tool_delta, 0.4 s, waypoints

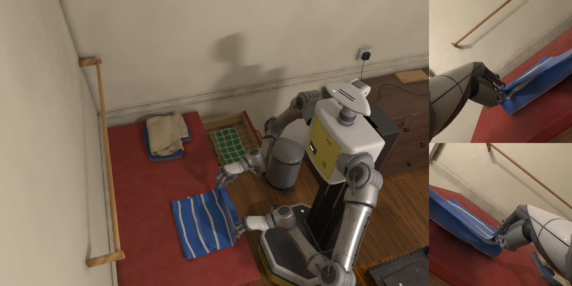R 38 1437 1024, -52 82 -24, -75 -57 -33, 0, tips 19 51 131, 27 58 136, 5 56 135, -11 51 132. L 116 1438 764, -56 82 -9, 81 57 13, 0, tips 19 -52 131, 28 -59 135, 5 -56 134, -11 -54 132. Base. Camera 2328, 0 74 68, 100 0 0

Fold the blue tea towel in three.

R495544507524498501500t503529483i493476489m500489494r500501500 L495457507477499499501t503473485i493521490m500507496r500500500 B500500500
